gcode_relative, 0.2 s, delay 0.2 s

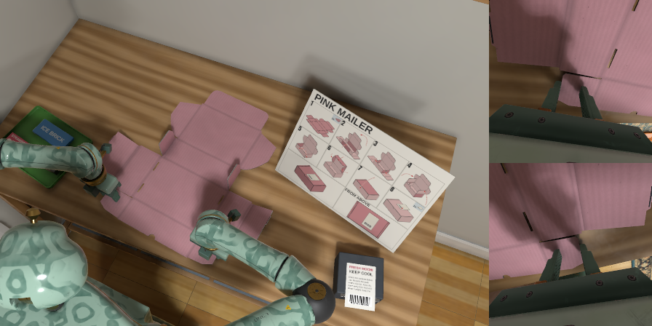R 390 -144 840, 0 7 -100, -8 -99 -7, 36. L 417 208 842, -1 -8 -100, -7 -99 8, 36. Base. Camera 107 -379 2100, 41 19 -89, 42 -91 0

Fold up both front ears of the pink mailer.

T1 G91 G1 X0.9 Y8.3 Z15.2 A0.6 B-0.4 C-0.1 S32.8
T2 G91 G1 X-0.7 Y-8.6 Z15.2 A-1.1 B-0.2 C-0.4 S32.8
